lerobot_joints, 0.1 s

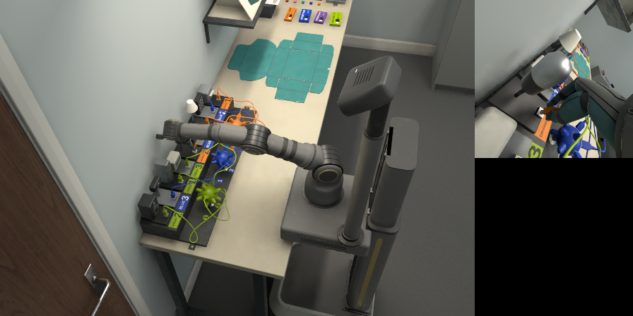R joints -17 55 -29 56 -12 80 96, 580 -76 123, -6 3 -100, -12 -99 -2, 1, tips 6 29 105, 14 47 106, 6 38 53. Torso joints 573. Base. Camera -10 1020 1491, 23 -60 -77, -96 -28 -7
{"j1.pos": -16.9, "j2.pos": 55.4, "j3.pos": -29.0, "j4.pos": 55.7, "j5.pos": -11.8, "j6.pos": 79.7, "j7.pos": 96.3, "grip.pos": 1, "thumb_x.pos": 5.7, "thumb_y.pos": 29.1, "thumb_z.pos": 104.6, "index_x.pos": 14.2, "index_y.pos": 46.9, "index_z.pos": 105.8, "middle_x.pos": 5.7, "middle_y.pos": 37.9, "middle_z.pos": 52.9, "t1.pos": 573.5, "forward.pos": 0.0, "left.pos": 0.0, "turn_left.pos": 0.0}

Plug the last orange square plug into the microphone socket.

{"j1.pos": -16.9, "j2.pos": 55.7, "j3.pos": -29.0, "j4.pos": 55.5, "j5.pos": -11.7, "j6.pos": 79.7, "j7.pos": 96.4, "grip.pos": 0, "thumb_x.pos": 13.4, "thumb_y.pos": 43.1, "thumb_z.pos": 101.0, "index_x.pos": 15.5, "index_y.pos": 35.4, "index_z.pos": 101.6, "middle_x.pos": 5.7, "middle_y.pos": 37.8, "middle_z.pos": 52.9, "t1.pos": 573.3, "forward.pos": 0.0, "left.pos": 0.0, "turn_left.pos": 0.0}
